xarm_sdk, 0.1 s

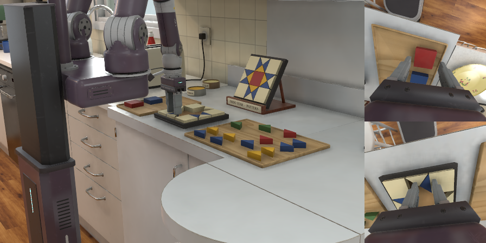R 352 25 43, 0 -1 -100, 2 100 -1, 35. L 343 311 58, 1 0 -100, -5 100 0, 70. Base. Camera -617 -1460 499, 54 80 -27, 82 -57 -4
right.set_servo_cartesian([351.6, 24.5, 42.7, -179.6, -0.1, 179.0])
right.set_gripper_position(320)
left.set_servo_cartesian([342.8, 311.1, 58.3, -179.7, 0.3, -177.4])
left.set_gripper_position(635)
base.move(0.0, 0.0, 0.0)

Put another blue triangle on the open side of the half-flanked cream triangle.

right.set_servo_cartesian([351.8, 24.4, 42.6, -179.7, -0.1, 179.0])
right.set_gripper_position(384)
left.set_servo_cartesian([343.0, 311.1, 58.2, -179.7, 0.3, -177.4])
base.move(0.1, 0.0, 0.0)
